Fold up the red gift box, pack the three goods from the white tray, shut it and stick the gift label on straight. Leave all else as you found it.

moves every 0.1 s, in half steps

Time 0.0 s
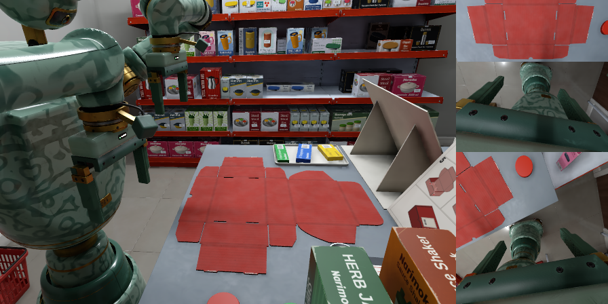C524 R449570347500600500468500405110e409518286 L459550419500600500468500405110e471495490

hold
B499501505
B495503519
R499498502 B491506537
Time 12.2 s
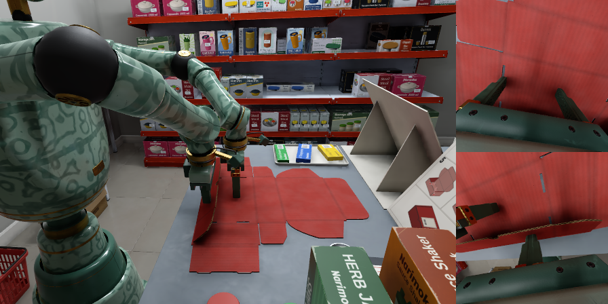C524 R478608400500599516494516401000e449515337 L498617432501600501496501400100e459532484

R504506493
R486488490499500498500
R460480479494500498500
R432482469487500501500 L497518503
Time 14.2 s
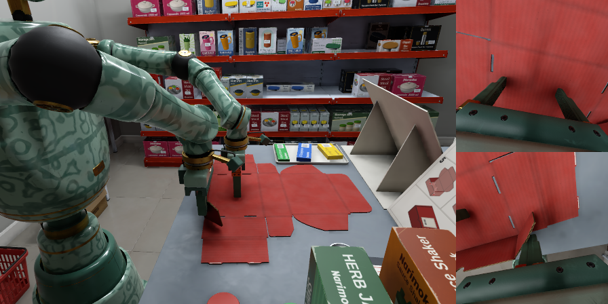C524 R476607385499600499494499400000e446514331 L499617433501600501496501400100e459532484

hold
hold
hold
hold
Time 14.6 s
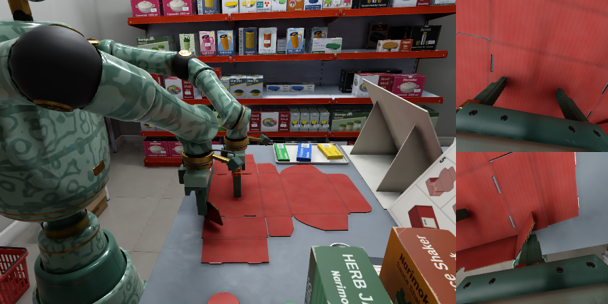C524 R476607385499600499494499400000e446514331 L499617433501600501496501400100e459532484

L515484523498498501500
L529472545497496503500
L537484557498496501500
R498500499 L535508555
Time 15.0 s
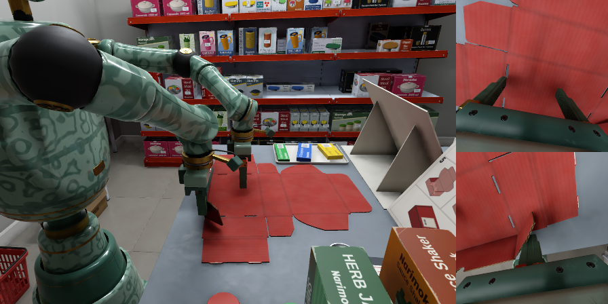C524 R476607385499600499493499400000e446514331 L504614440500600500498500400100e459531489

R492502490 L522520535
R486502482 L507518512
R483502479 L500516500
R483502479 L497516495
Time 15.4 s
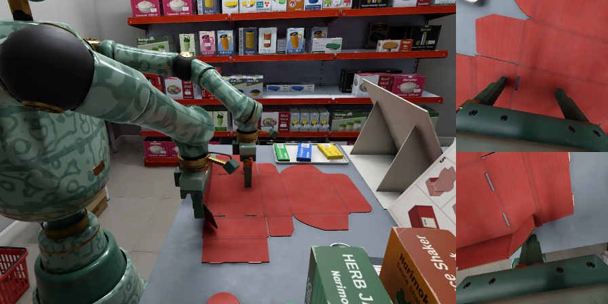C524 R474607382499600499493499400000e445513328 L507617445500600500498500400100e458534490

R485502479 L492516483
R487502480 L483516471
R491502485 L478516459
L475516454
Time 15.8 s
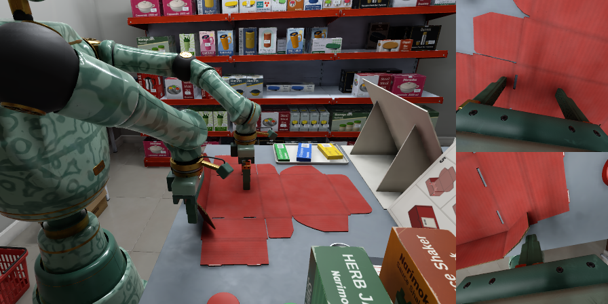C524 R471607379499600499494499400000e443513324 L505617441501600501498501400101e458534487

L475516454
L474516458
L482516473
hold
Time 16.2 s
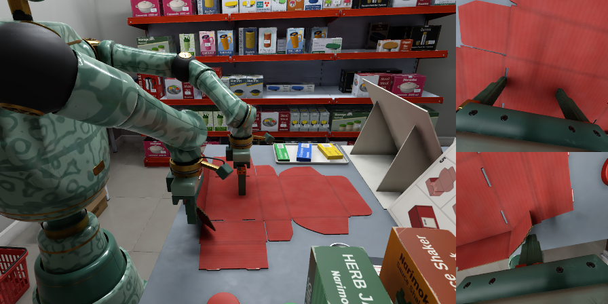C524 R471607378499600499493499400000e443513324 L502617435501600501498501400101e458534484

L504500501500500500500
hold
hold
hold
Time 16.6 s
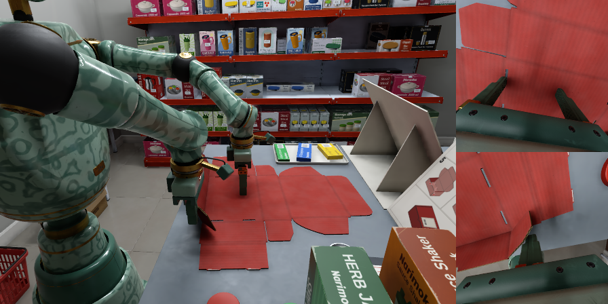C524 R471607378499600499493499400000e443513324 L503617435501600501498501400100e459534484

hold
L495496497498498499497
L492494492
L492500492500498500500
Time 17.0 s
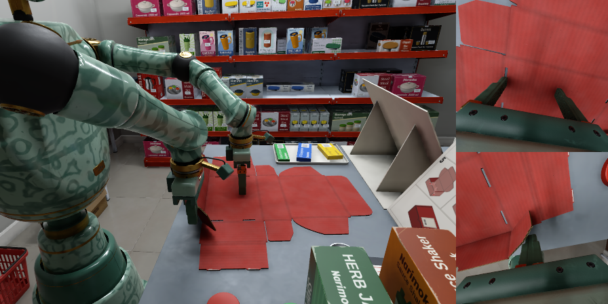C524 R471607378499600499493499400000e443513324 L502616435501600500499500400097e459533485

L495510495
L499516498
R502500501500498500500 L498518499
R520500503500492500500 L498520499
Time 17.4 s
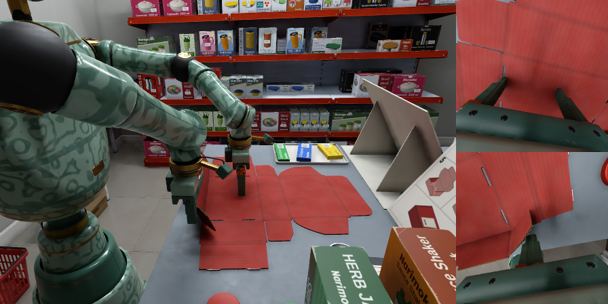C524 R471607378499600499494499400000e443513324 L501617434501600501500501400097e458534483

R537498508502486499500
R547498517502488499500
R547500525
R542500536
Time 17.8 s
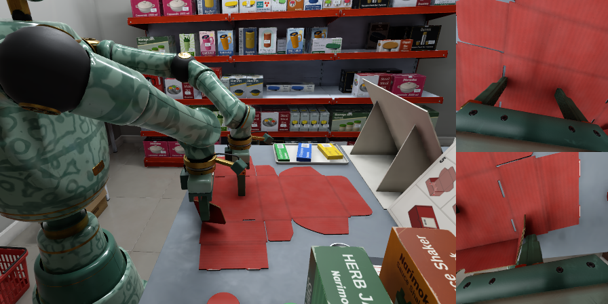C524 R479607382500600500501500400000e445514329 L501617434501600501500501400097e458534483

R532500544
R518500550
R507500553
R494500552
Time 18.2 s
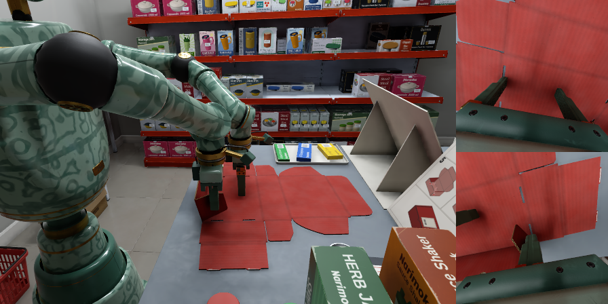C524 R483607390500600500501500400000e449516338 L501617434501600501500501400097e458534483

R481500547
R469500537
R463500530
R465500516500500500500
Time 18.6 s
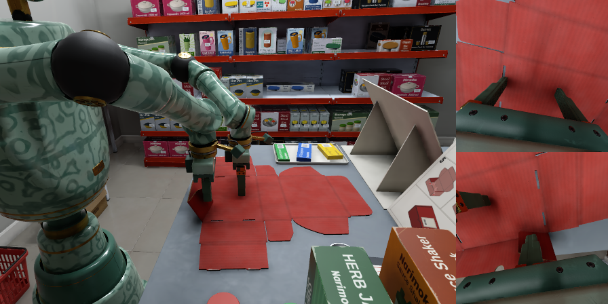C524 R477607400500600500501500400000e451516342 L501617434501600501500501400097e458534483

R481498503
R524478488
R569460475500500500500
R593460461501500498500
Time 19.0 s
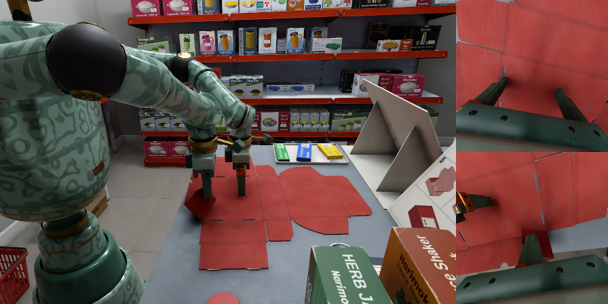C524 R481602398501600500501500400000e450513342 L501617434501600501500501400097e458534483

R598476451499500496500
R594498440500500492500
R589516430501500490500
R584528425499500487500
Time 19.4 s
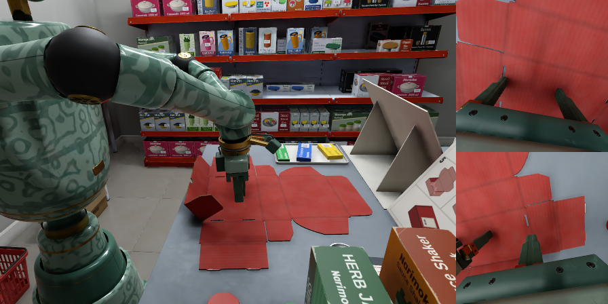C524 R500601386505600500501500400000e450515340 L501617434501600501500501400097e458534483

R584532425500500485500
R582534425500500485500
R577530429499500487500
R550520453498500491500
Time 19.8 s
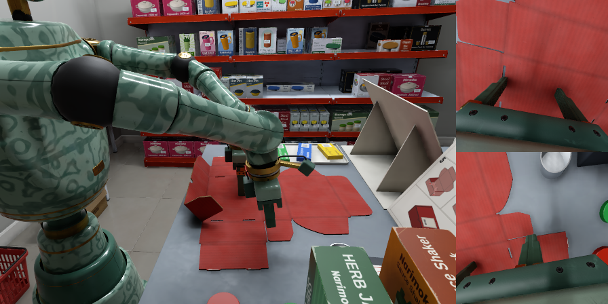C524 R517607371514599501501500400000e450524340 L501617434501600501500501400097e458534483

hold
hold
hold
hold
